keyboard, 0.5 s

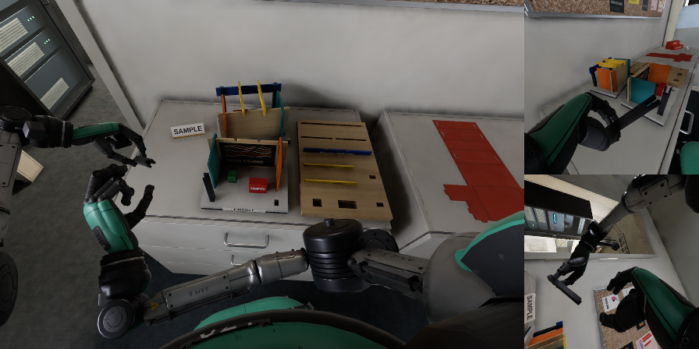R -237 378 243, 20 16 97, -73 -64 25, 42, tips 15 18 125, 24 75 125, 6 76 125, -10 40 66, -22 39 60. L -313 471 378, 52 83 -21, -56 15 -82, 13, tips 15 -33 124, 24 -62 125, 7 -61 125, -10 -42 56, -22 -42 51. Base. Head -14 50. Camera 1318, 2 82 57, 100 -2 0

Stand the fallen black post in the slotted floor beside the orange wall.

R> a40 f14 w46 x1 L> d6 r24 k6 q4 l13 x13
